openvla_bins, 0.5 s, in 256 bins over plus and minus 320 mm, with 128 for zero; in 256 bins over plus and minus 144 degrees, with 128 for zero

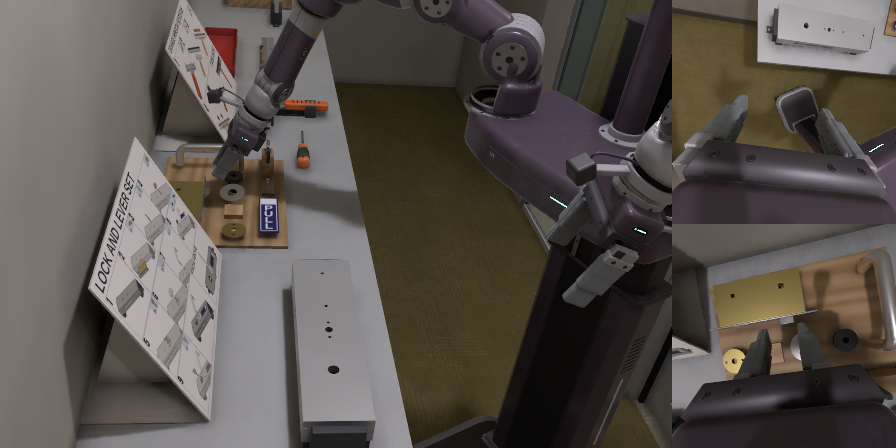R -246 -121 1524, -55 71 43, -8 -56 82, 38. L 281 48 861, -41 67 62, 4 -66 75, 94. Base. Camera 879, 8 -82 -56

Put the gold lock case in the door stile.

125 139 136 128 128 128 102 128 128 128 128 128 128 255 128 128 128
